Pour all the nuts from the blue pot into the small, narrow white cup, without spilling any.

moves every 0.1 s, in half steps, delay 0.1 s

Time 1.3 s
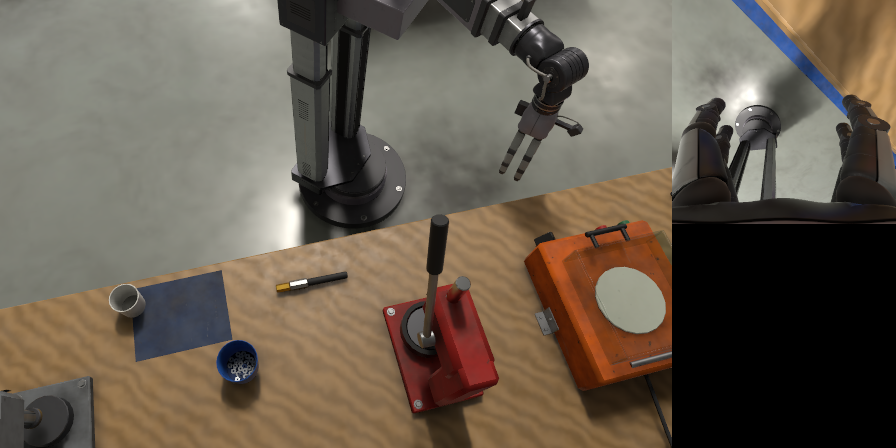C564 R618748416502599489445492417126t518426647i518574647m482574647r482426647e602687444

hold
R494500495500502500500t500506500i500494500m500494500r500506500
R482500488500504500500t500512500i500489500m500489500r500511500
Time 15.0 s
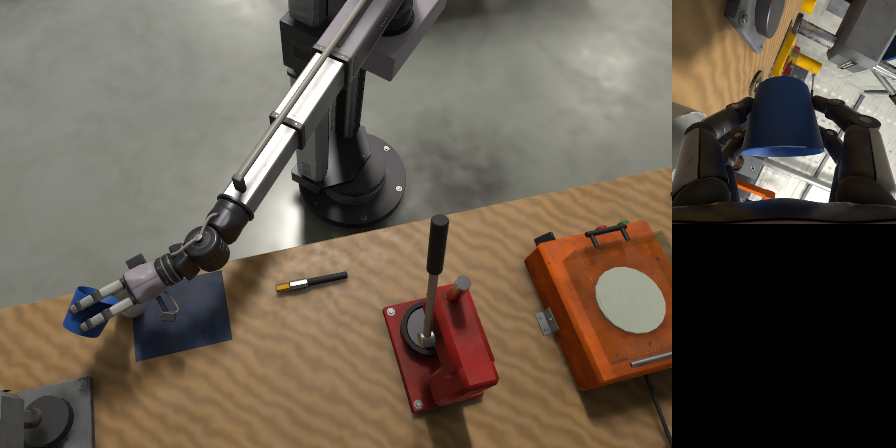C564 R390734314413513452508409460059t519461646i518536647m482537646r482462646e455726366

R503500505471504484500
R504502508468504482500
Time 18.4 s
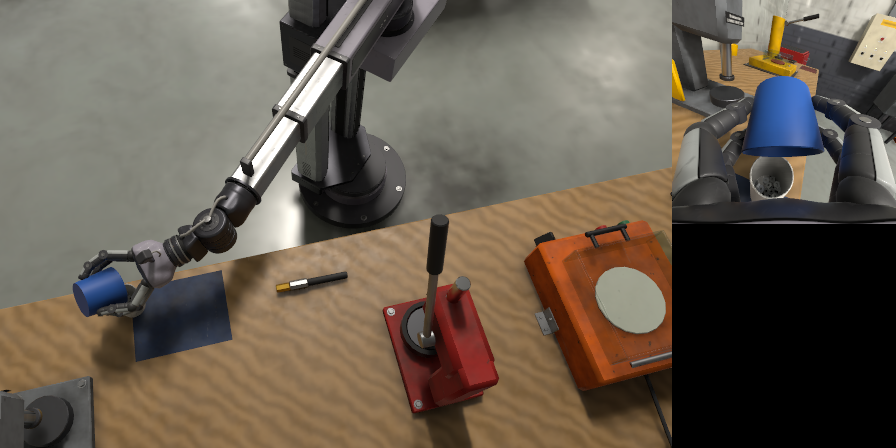C564 R393731324413509452451476584059t519462646i518536647m482537646r482462646e459726376

R505472504492500509500
R503480503495500506500
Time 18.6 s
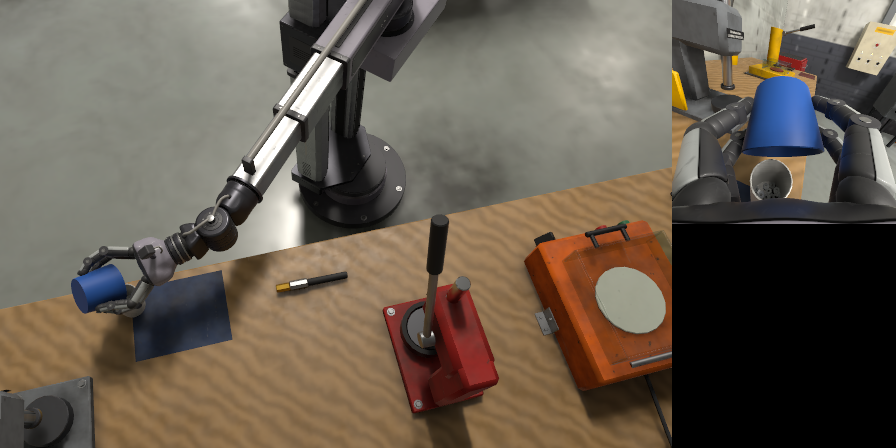C564 R394728325412504452452477585059t519462646i518536647m482537646r482462646e459726377

R502490501496500505500
hold
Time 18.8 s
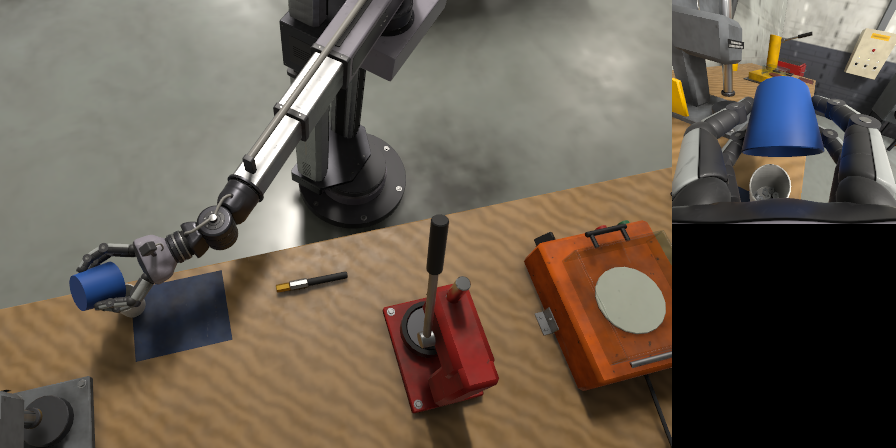C564 R394726325412502452453477585059t519462646i518536647m482537646r482462646e460726377

hold
hold
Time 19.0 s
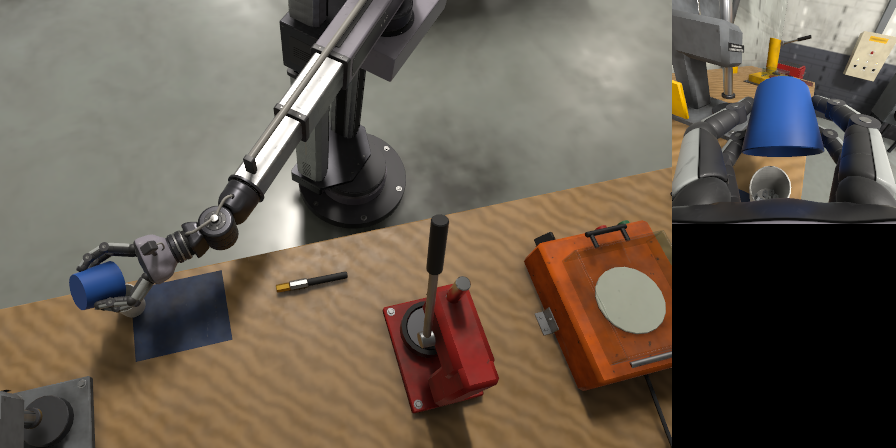C564 R394726325412501452453477585059t519462646i518536647m482537646r482462646e460726377

R500498500
R500490500e500488500
R500474500e500472500
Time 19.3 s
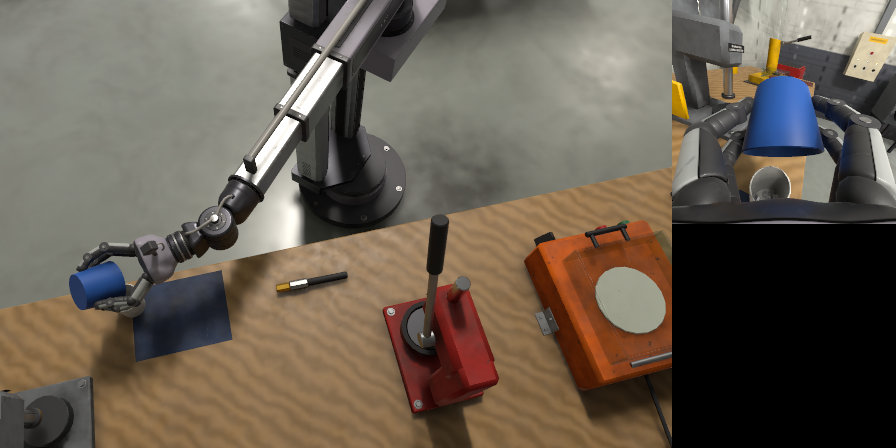C564 R394726325412500452453477585059t519462646i518536647m482537646r482462646e460725377

R500458500e500460500
R500446500e500454500
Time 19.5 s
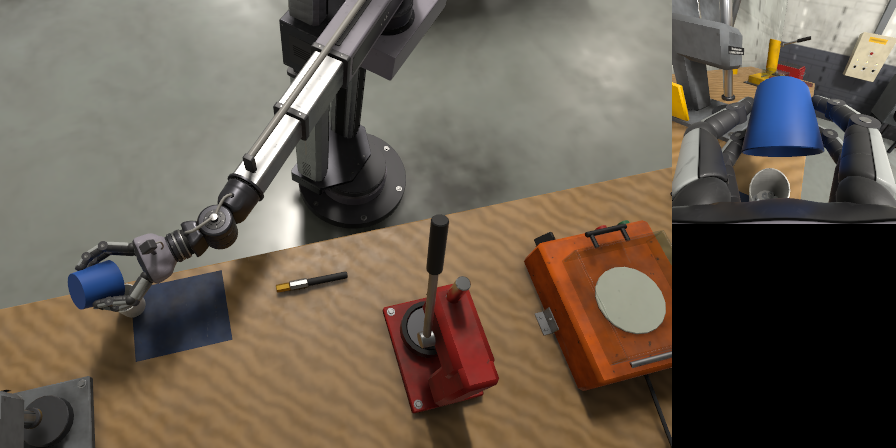C564 R394723325412500452453477585059t519462646i518536647m482537646r482462646e460721377

R500442500e500454500
R500446500e500456500
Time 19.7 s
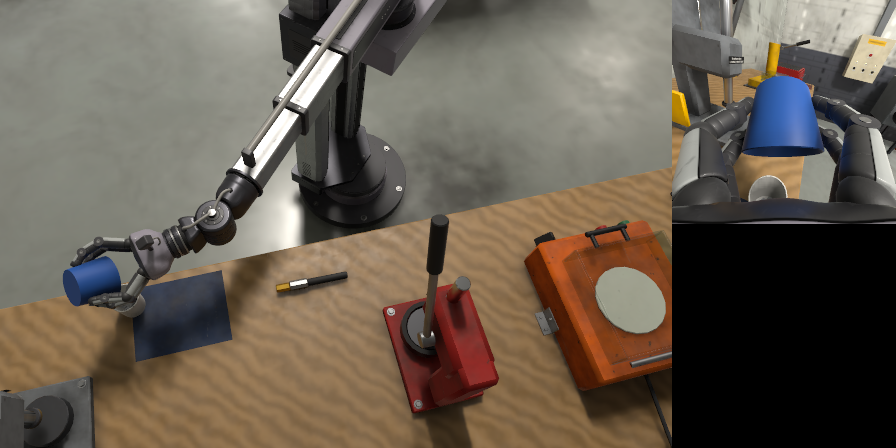C564 R394717325412500452453477585059t519462646i518536647m482537646r482462646e460716377

R500452500e500456500
R500464500e500456500
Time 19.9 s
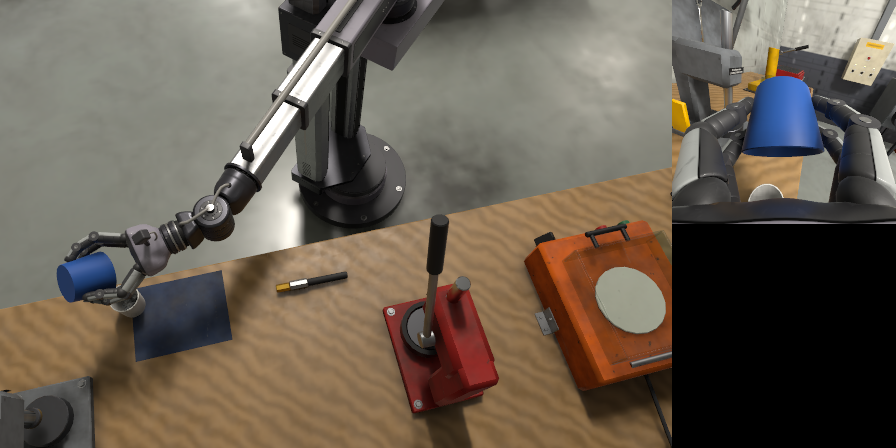C564 R394712325412499452453478585059t519462646i518536647m482537646r482462646e460711377

R500482500e500474500
Re500492500
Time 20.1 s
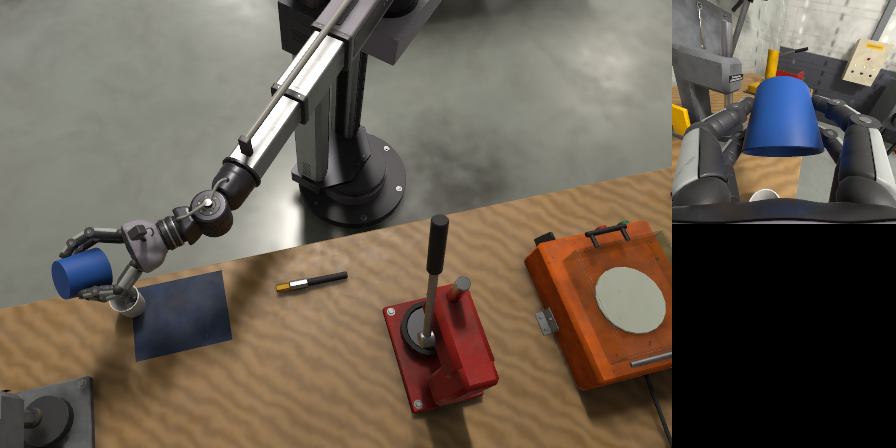C564 R394708325412501452453477585059t519462646i518536647m482537646r482462646e460708377

hold
R500500500
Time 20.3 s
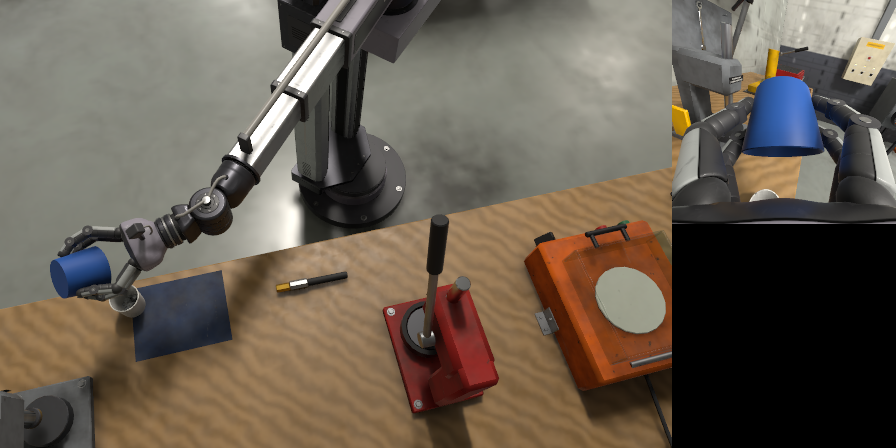C564 R394708325412501452453477585059t519462646i518536647m482537646r482462646e460708377

hold
hold
R504504498507500501500
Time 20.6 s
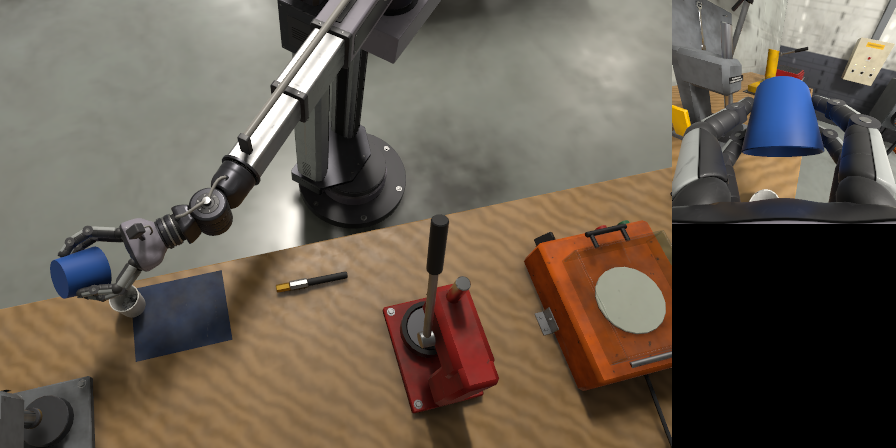C564 R394708325412500452453477585059t519462646i518536647m482537646r482462646e460708377

R511510496516498503500
R523516491531496507500
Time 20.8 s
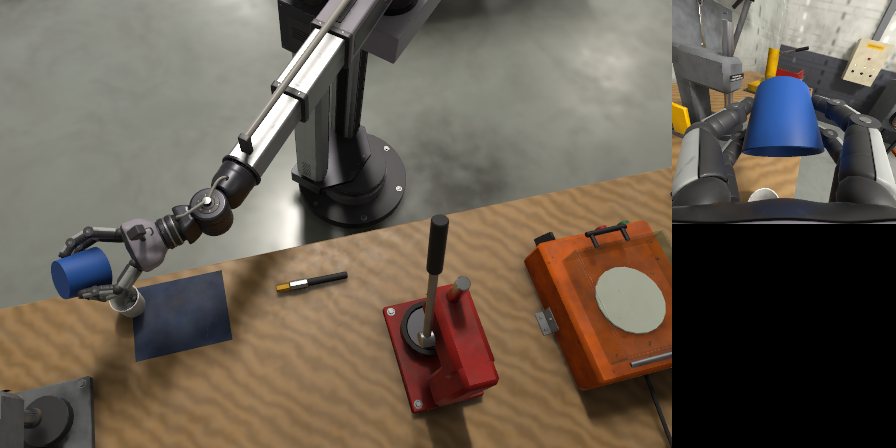C564 R395709325413502451453472584059t519462646i518536647m482537646r482462646e460708377

R533520485545494514500
R542524480559490520500
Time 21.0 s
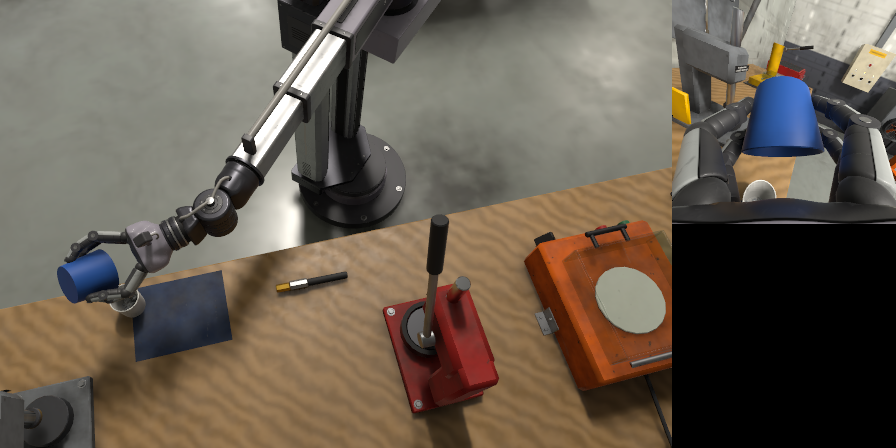C564 R398711323413506450453458577059t519462646i518536647m482537646r482462646e463708376

R550528476566488523500
R553528476568486524500
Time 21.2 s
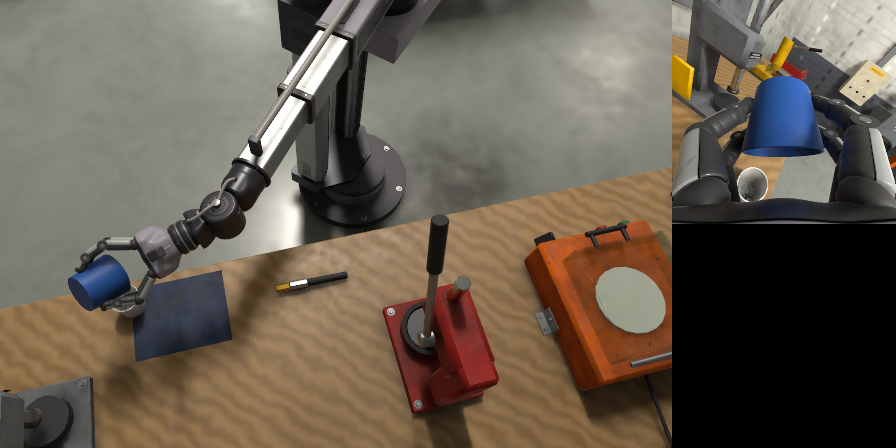C564 R403714321415510449454437563059t519462646i518536647m482537646r482462646e467708375

R553528476571484527500
R553526476568480527500
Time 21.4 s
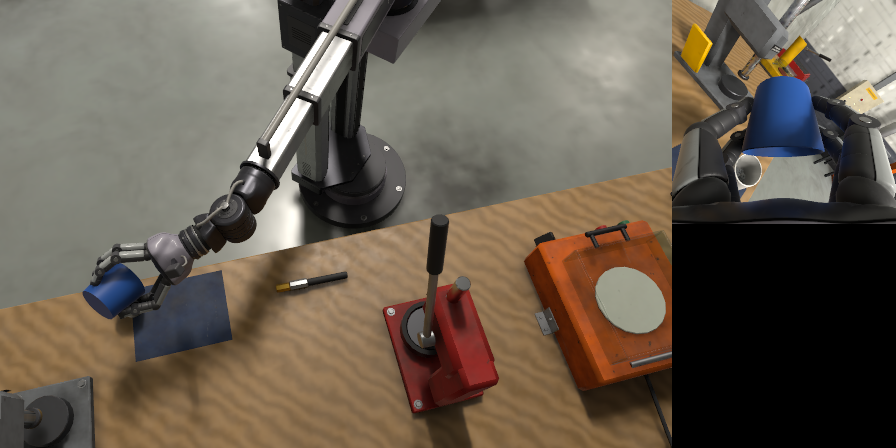C564 R409717318416515447458420543059t519462646i518536647m482537646r482462646e471708373

R553526476568476530500
R552526478566474530500
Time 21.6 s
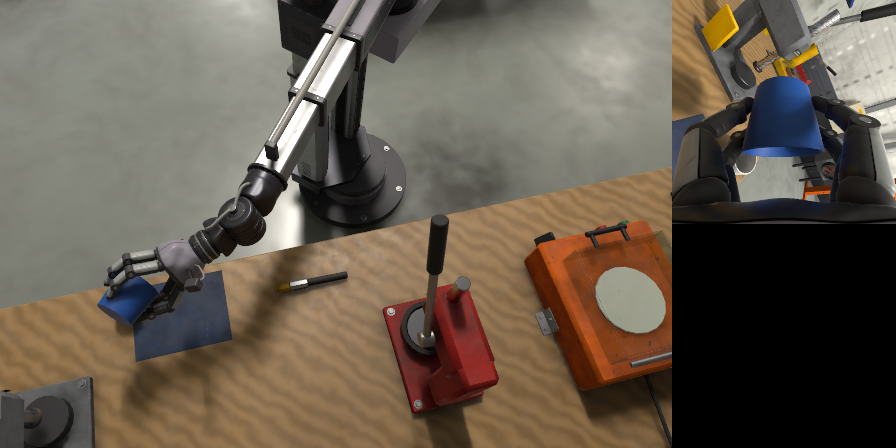C564 R415720316419520445465408518059t519462646i518536647m482537646r482462646e474708372

R552528478566472530500
R550528476563470531500
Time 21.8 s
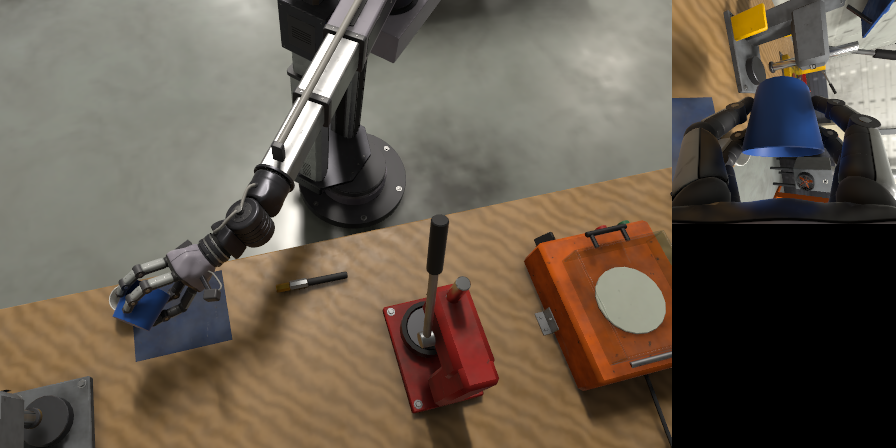C564 R420723313422525442475404492059t519462646i518536647m482537646r482462646e477708372

R550528476560466531500
R550528476560464531500
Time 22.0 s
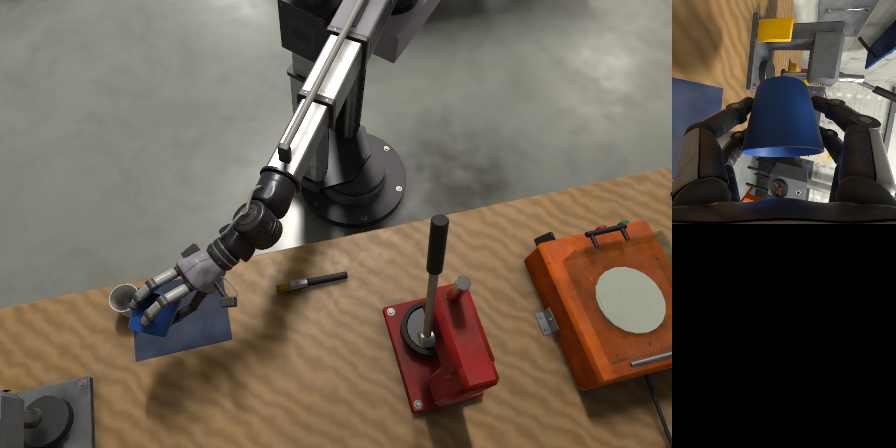C564 R425726310426530439488406469059t519462646i518536647m482537646r482462646e480708371

R549528478559462532500
R549530478556460533500
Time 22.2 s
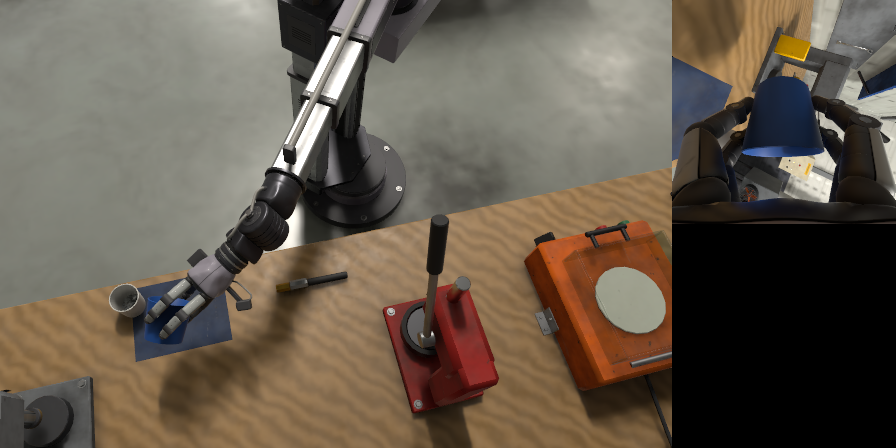C564 R431729308431534437504414449059t519462646i518536647m482537646r482462646e482708370

R548530480555458534500
R546530478553458533500
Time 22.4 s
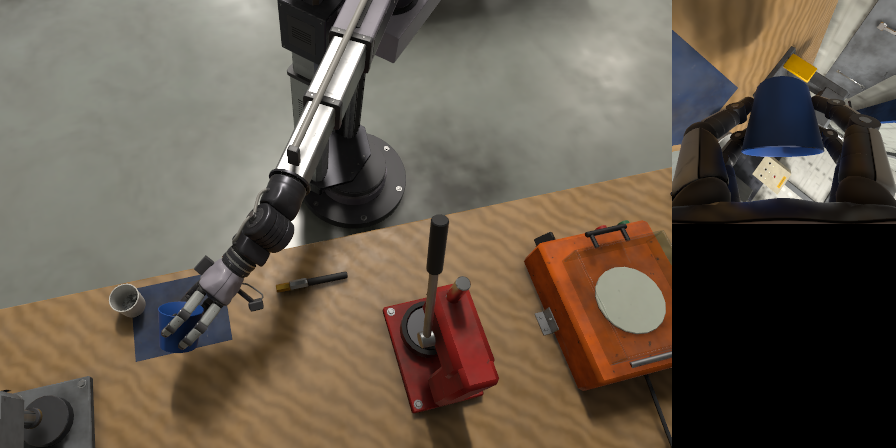C564 R436732305436540434522427435059t519462646i518536647m482537646r482462646e484708370

R547532477550456533500
R547532477549452532500
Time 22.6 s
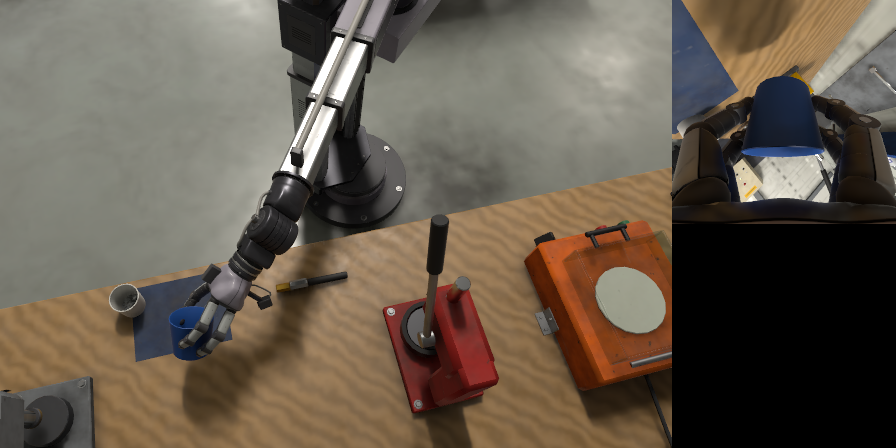C564 R441735303442545432541444428059t519462646i518536647m482537646r482462646e485708368

R548534480549450532500
R545536480548450529500
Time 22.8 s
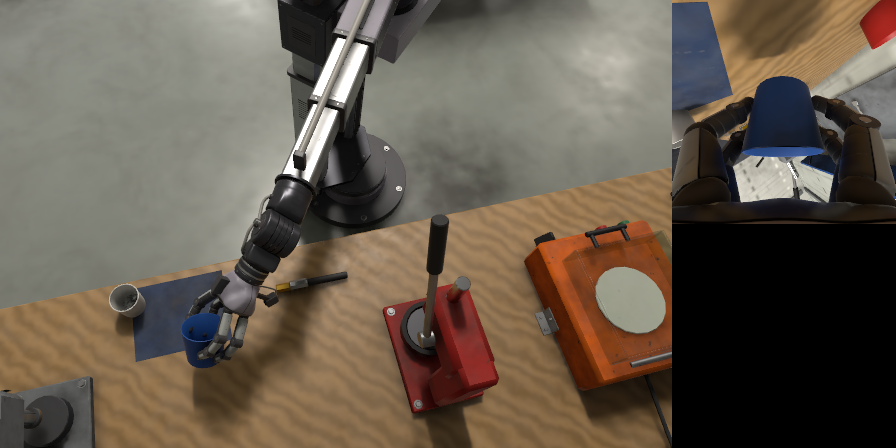C564 R447739301448550431559463429059t519462646i518536647m482537646r482462646e486708367

R545540477550448528500
R542550477549446522500
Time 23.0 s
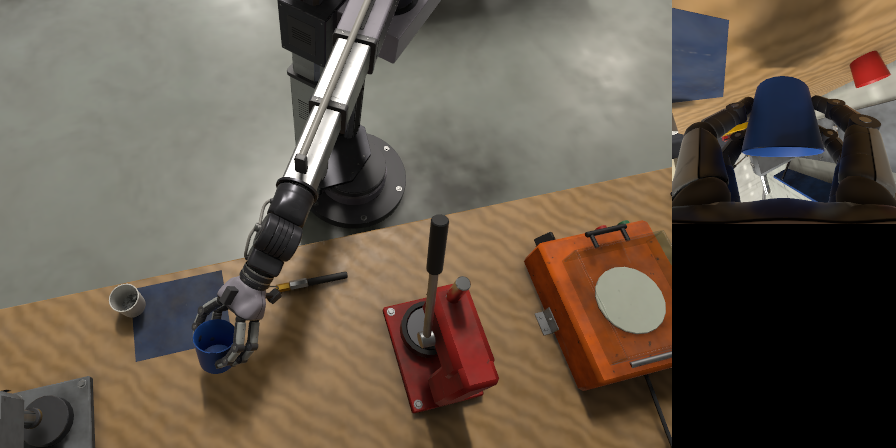C564 R452743298456558431575481436059t519462646i518536647m482537646r482462646e487708364

R540558479551448513500
R527558486546464501500
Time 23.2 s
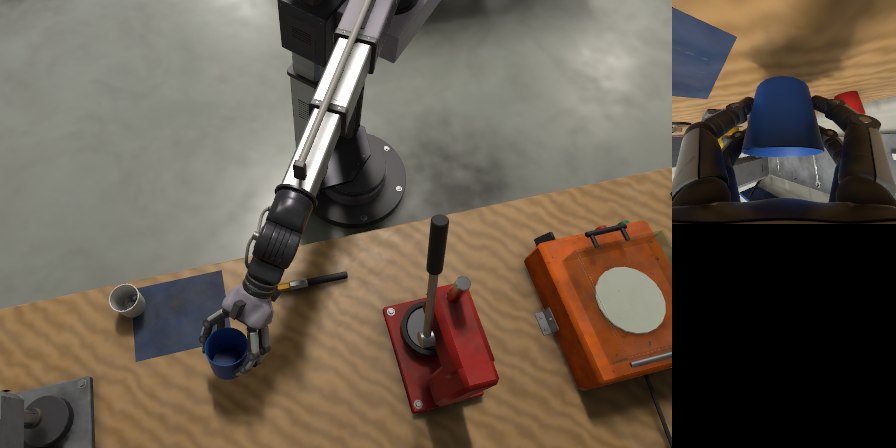C564 R456749296465568435586496449059t519462646i518536647m482537646r482462646e486708360

R513552490539480490500
R503536497524494489500
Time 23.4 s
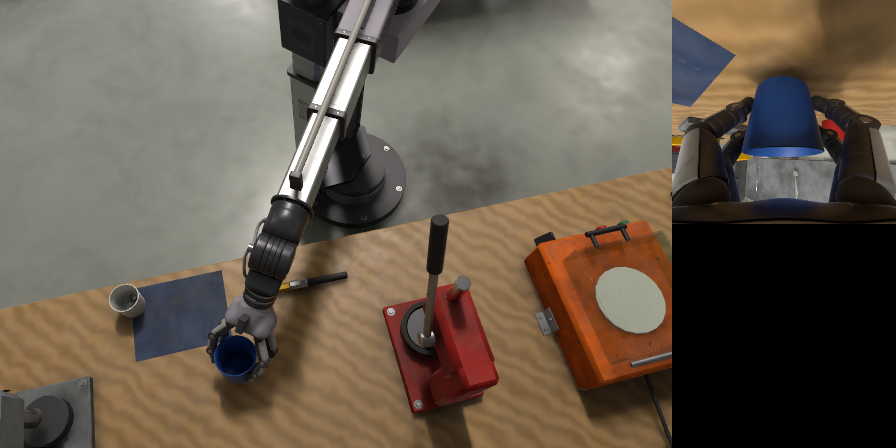C564 R458755295472577443590501456059t519462646i518536647m482537646r482462646e483708354

R500520500513498493500
hold
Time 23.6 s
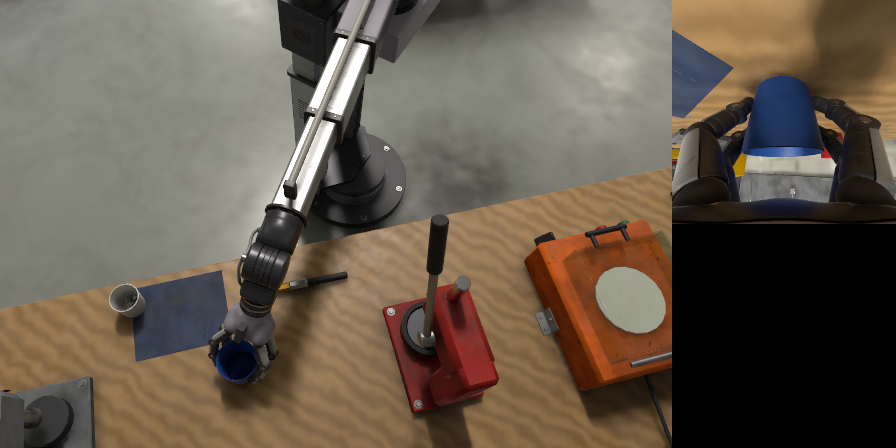C564 R458757295474581447590500457059t519462646i518536647m482537646r482462646e482708351

hold
R498502499
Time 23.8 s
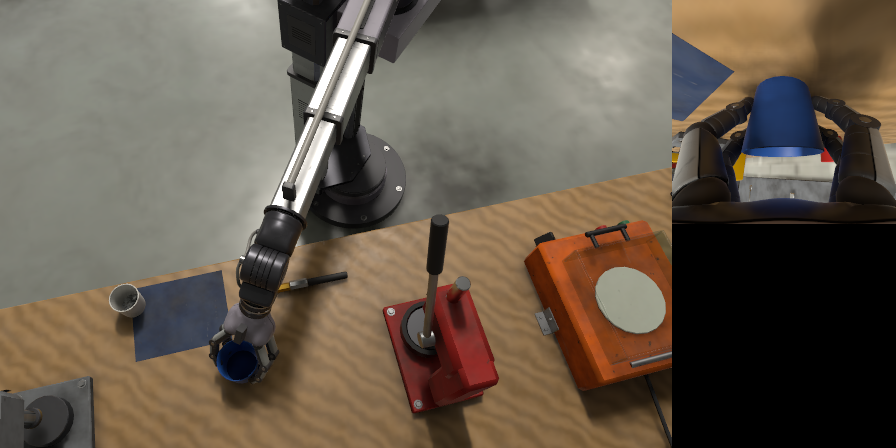C564 R458758295475581448590500457059t519462646i518536647m482537646r482462646e482708351

hold
hold
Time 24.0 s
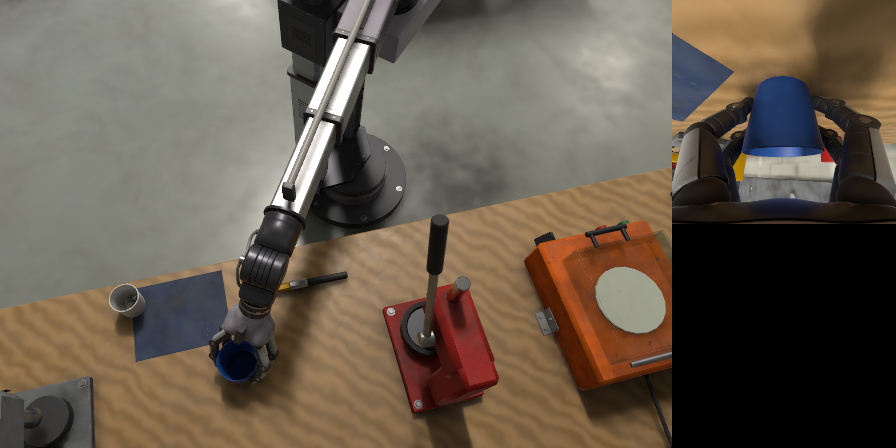C564 R458758295475581448590500457059t519462646i518536647m482537646r482462646e482708351

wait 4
Rt500511498i500484497m500484497r500516497
Rt500501500i500498500m500498500r500502500
Rt500499500i500501500m500501500r500499500
Rt500499500i500501500m500501500r500499500
Rt500498500i500502500m500502500r500499500
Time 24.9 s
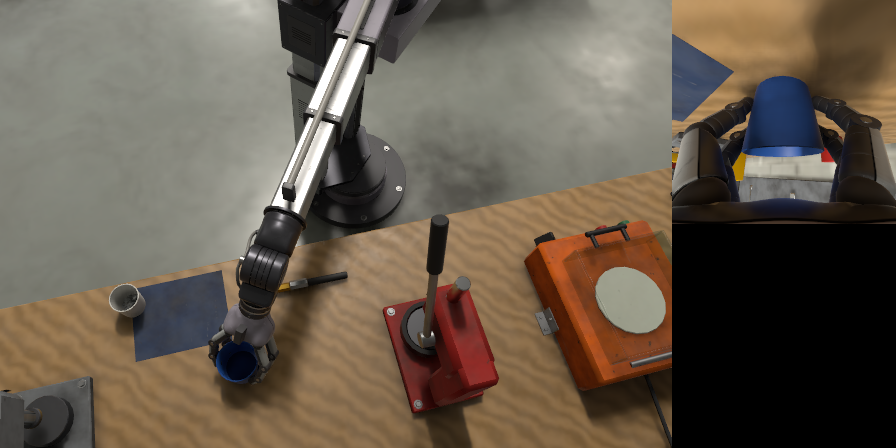C564 R458758295475581448590500457063t519460647i518538647m482539647r482460646e482708351

Rt500498500i500502500m500502500r500498500
Rt500492500i500509500m500509500r500492500
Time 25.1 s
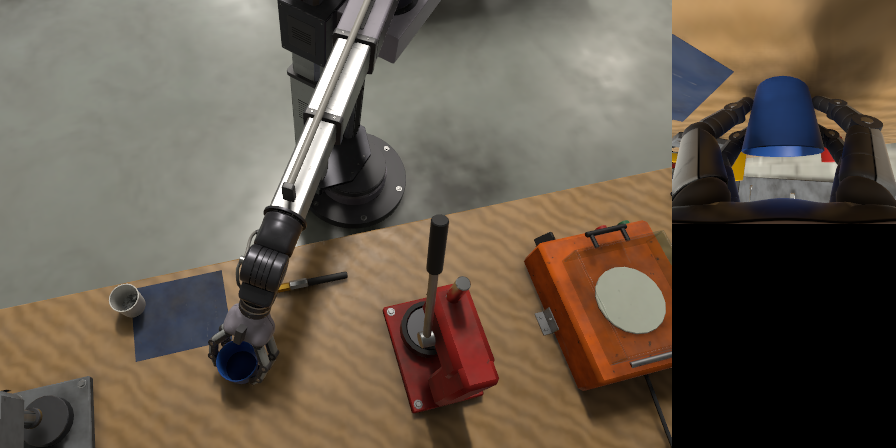C564 R458758295475581448590500457064t519459646i518539647m482540647r482460646e482708351

Rt500488500i500514500m500513500r500487500
Rt500486500i500516500m500516500r500485500
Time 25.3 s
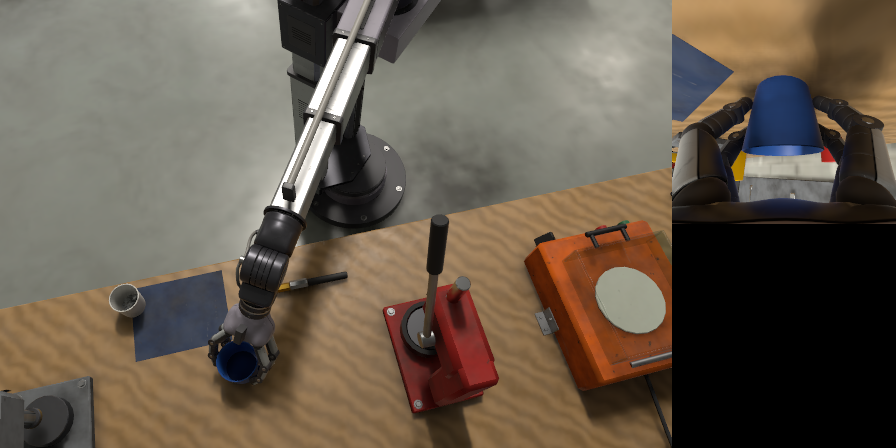C564 R458758295475581448590500457072t519455647i518543647m482544647r482456647e482708351

Rm500511500
hold
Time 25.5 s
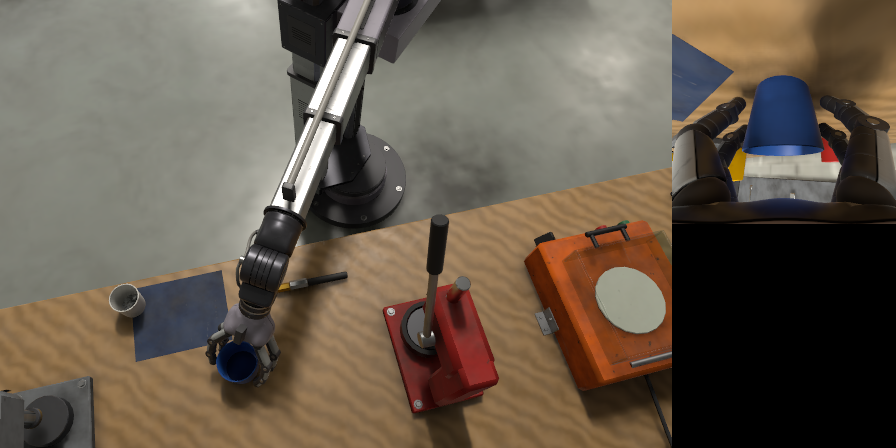C564 R458758295475581448590500457092t519446647i518553647m482553647r482446647e482708351

hold
hold
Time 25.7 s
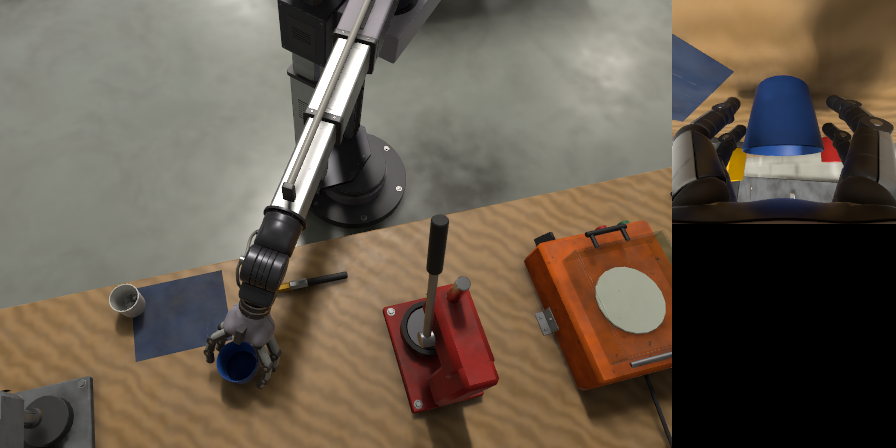C564 R458758295475581448590500457097t519443647i518556647m482557647r482443647e482708351

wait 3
R500496500
R500486500e500486500
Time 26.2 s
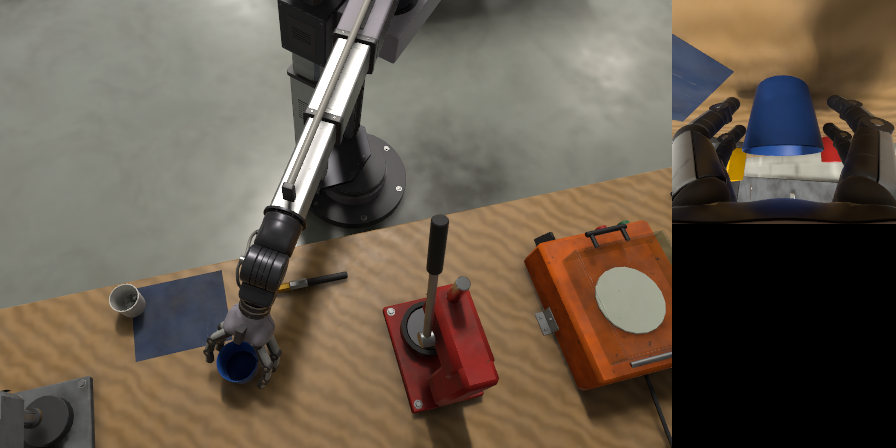C564 R458758295475581448590500457098t519443647i518557647m482557647r482443647e482708351

R500472500e500472500
R500458500e502462501
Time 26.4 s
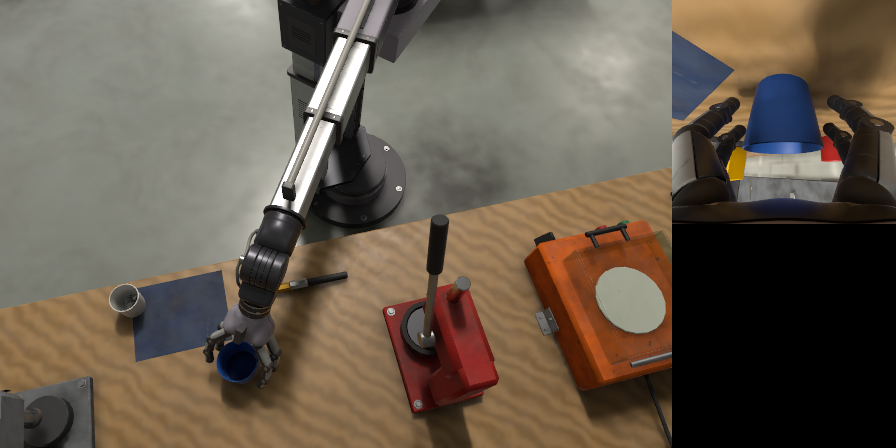C564 R458756295475581448590500457098t519443647i518557647m482557647r482443647e482705351

R500448500e502456504
R500442500e505454507
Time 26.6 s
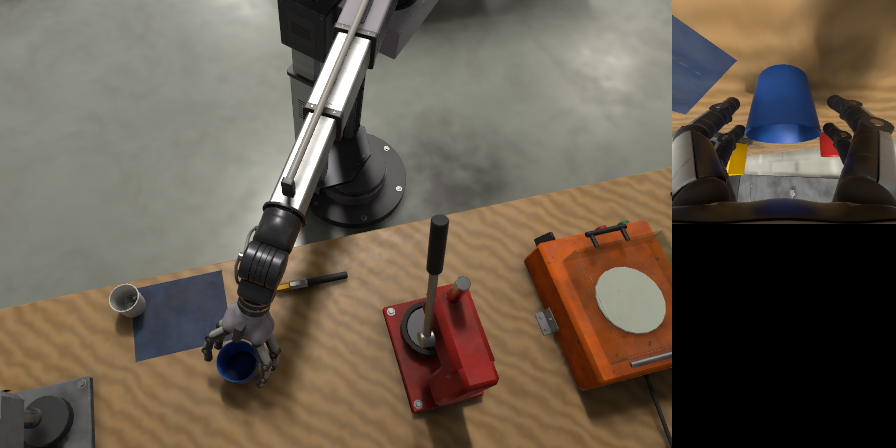C564 R458751295475581447590500457098t519443647i518557647m482557647r482443647e482700351

R500444500e503456505
R500444500e502454504
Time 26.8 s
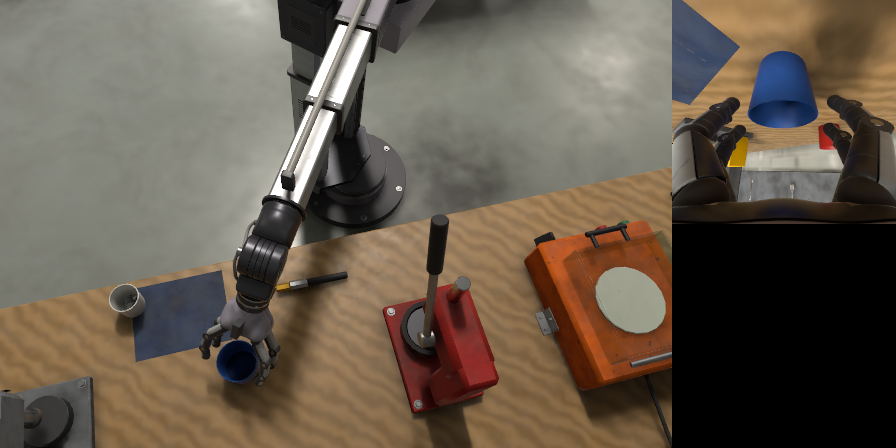C564 R458746295474580446590500457098t519443647i518557647m482557647r482443647e482695352

R500446500e502454501
R500446500e502454501
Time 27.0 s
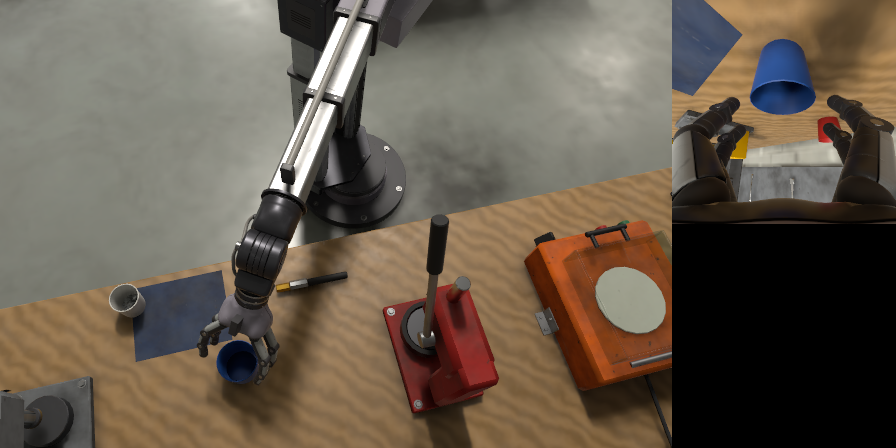C564 R458741295474580446590500457098t519443647i518557647m482557647r482443647e482690352

R500448500e500454500
R500448500e500456500
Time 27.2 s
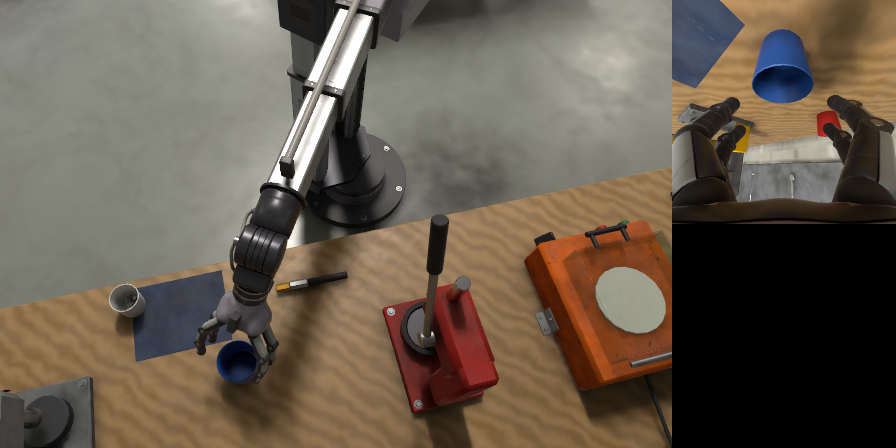C564 R458736295474580446590500457098t519443647i518557647m482557647r482443647e482685352

R500454500e500454497
R500466500e498462493
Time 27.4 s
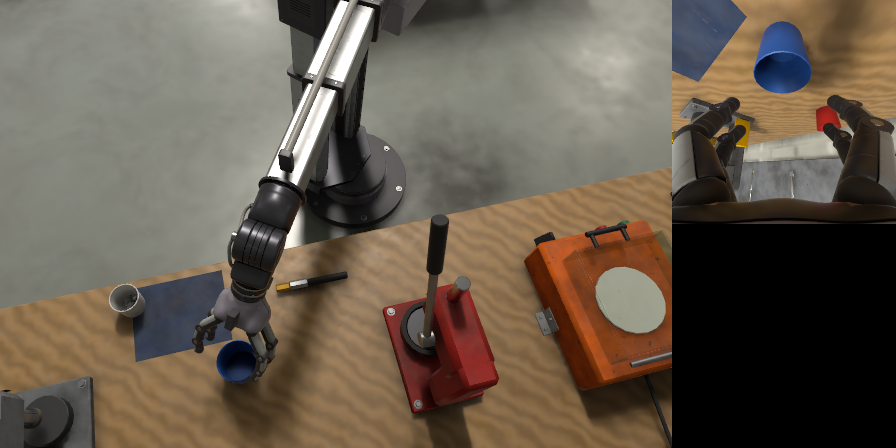C564 R458731295474580446590500457098t519443647i518557647m482557647r482443647e482680352

hold
hold
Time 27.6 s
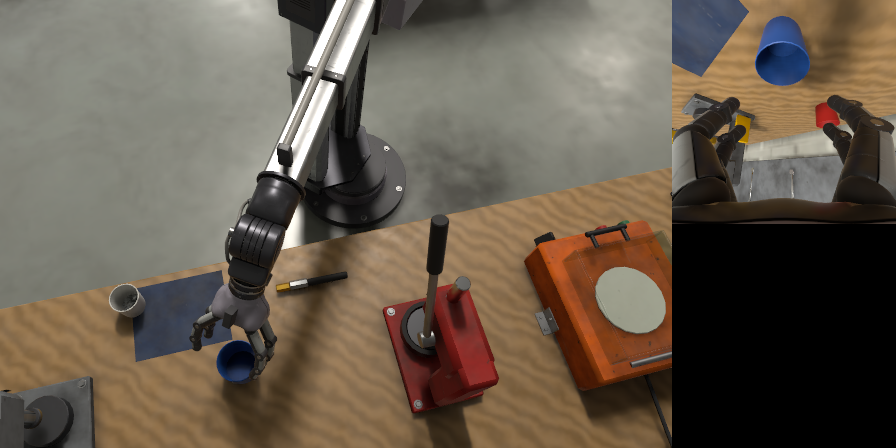C564 R458728295475581448590500457098t519443647i518557647m482557647r482443647e482677351

hold
hold
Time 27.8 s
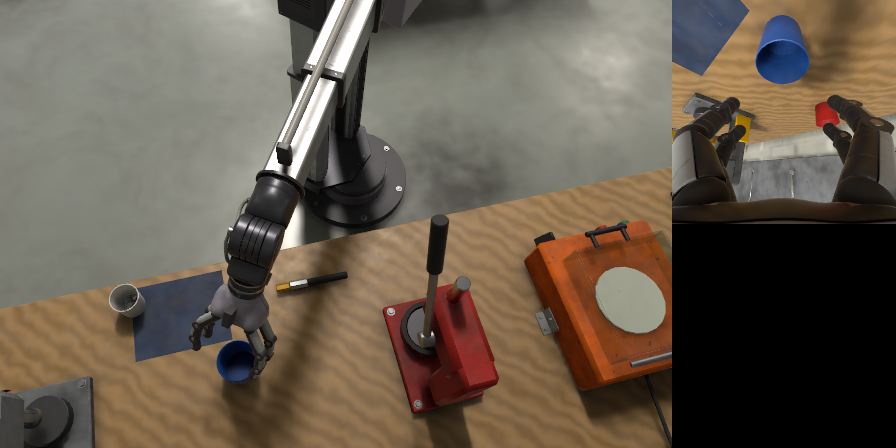C564 R458728295475581448590500457098t519443647i518557647m482557647r482443647e482678351

hold
hold
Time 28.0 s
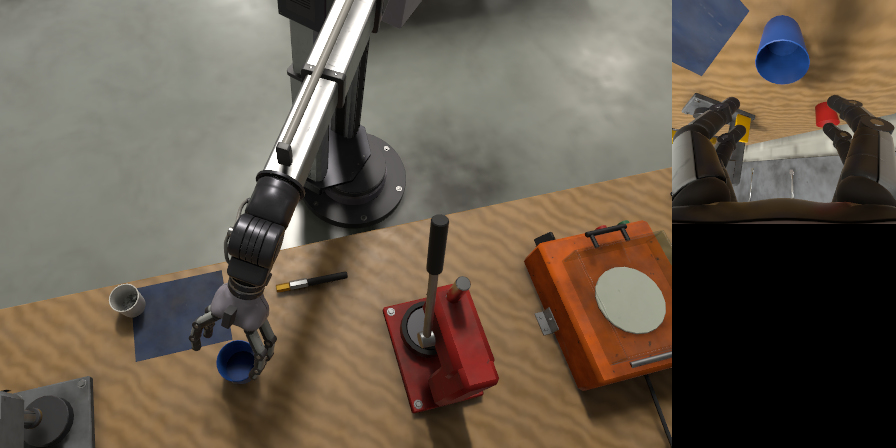C564 R458728295475581448590500457098t519443647i518557647m482557647r482443647e482678351

hold
hold
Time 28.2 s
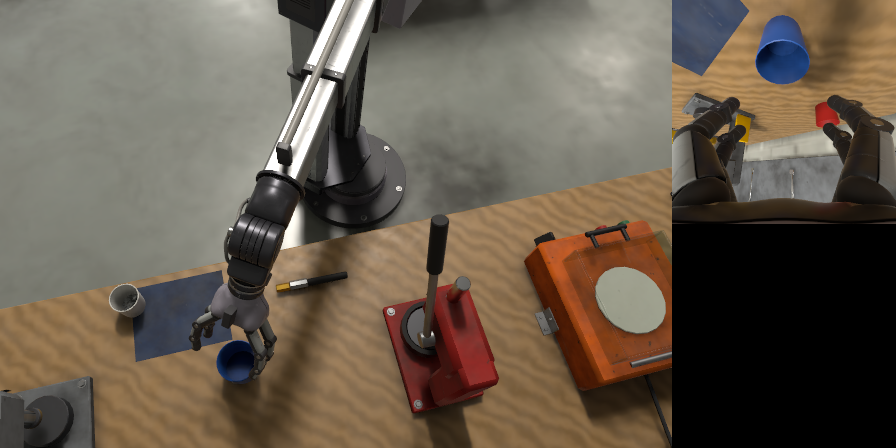C564 R458728295475581448590500457098t519443647i518557647m482557647r482443647e482678351

hold
hold
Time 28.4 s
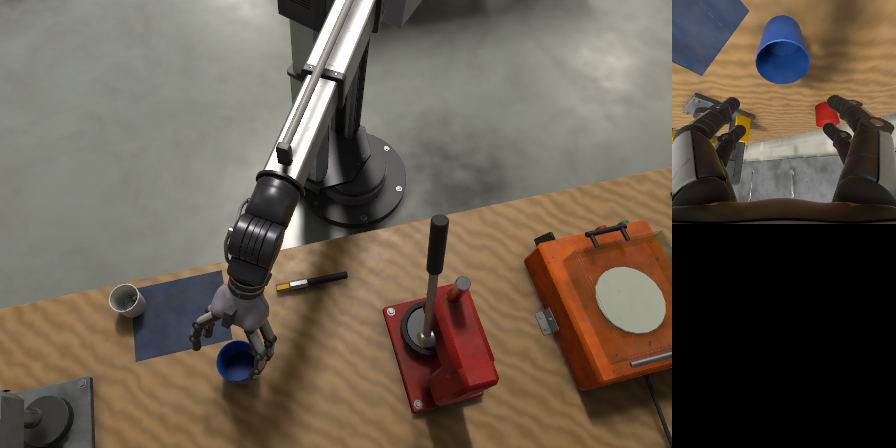C564 R458728295475581448590500457098t519443647i518557647m482557647r482443647e482678351

hold
hold
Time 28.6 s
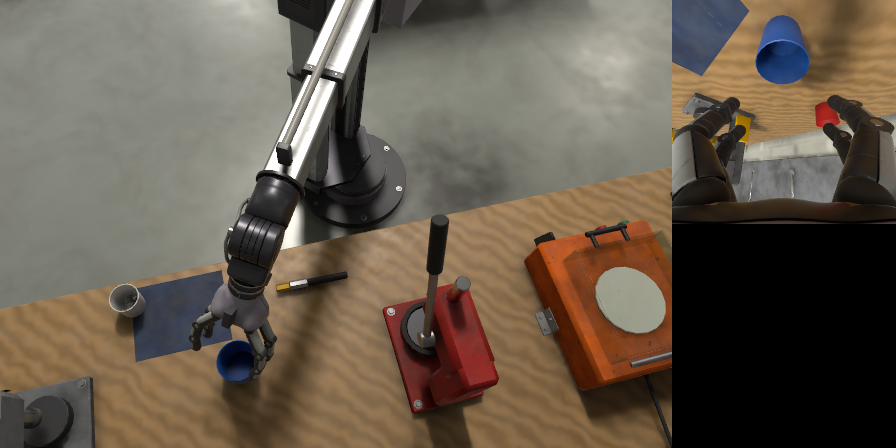C564 R458728295475581448590500457098t519443647i518557647m482557647r482443647e482678351

done
